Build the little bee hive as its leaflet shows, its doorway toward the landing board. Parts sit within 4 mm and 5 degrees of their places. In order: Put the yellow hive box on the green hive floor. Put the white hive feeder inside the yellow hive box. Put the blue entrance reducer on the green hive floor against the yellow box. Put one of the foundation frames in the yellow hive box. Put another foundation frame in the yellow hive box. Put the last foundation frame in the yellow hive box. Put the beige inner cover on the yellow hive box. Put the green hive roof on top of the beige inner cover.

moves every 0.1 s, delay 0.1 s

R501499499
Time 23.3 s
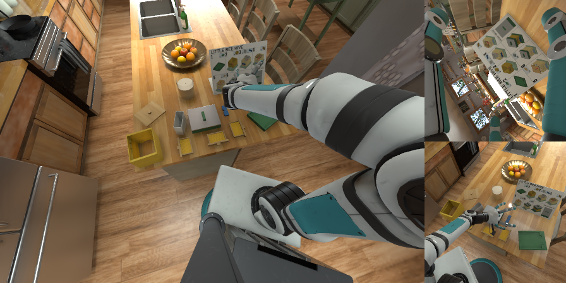C565 R543619376542552574409524535158t500410647i585472647m553573647r447573647l415472647e552528254

Ri502499499l498499499
Ri510497495l490497495
Ri519494489l481494489
Ri518494489l482494489
Ri516495489l484495489
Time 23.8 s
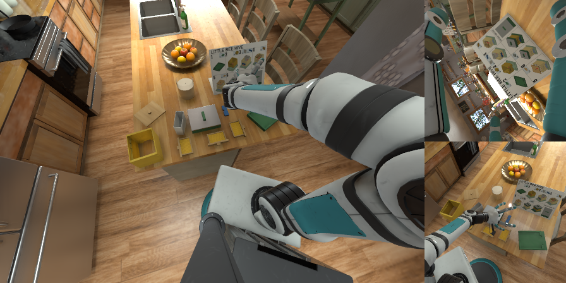C565 R543619376542552574409524535158t500410647i597468641m553573647r447573647l403468641e552528254

Ri513496490l487496490
hold
hold
R501499499
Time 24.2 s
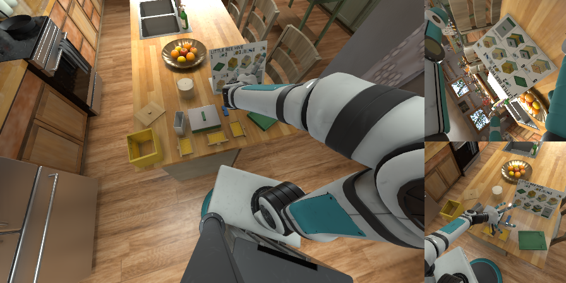C565 R543619376542552574409524535158t500410647i612464630m553573647r447573647l388464630e552528254

R497495497501499501500t500504500m498497500r502497500
R491491494502497502500t500507500m496494500r504494500
R479492488502495503500t500510500m494492500r506492500
R466495482502493506500t500511500m494492500r506492500
